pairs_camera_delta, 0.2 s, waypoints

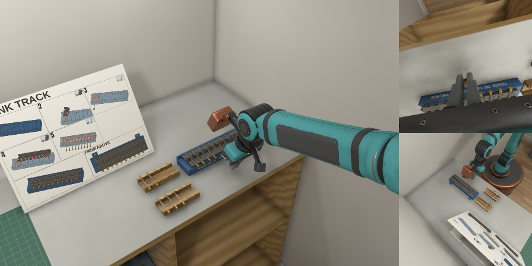R 105 96 1120, -20 55 81, -81 38 -45, 7. Camera 824, 0 -77 -64

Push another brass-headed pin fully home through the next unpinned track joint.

position x=-9 y=-8 z=+9 grip=-7
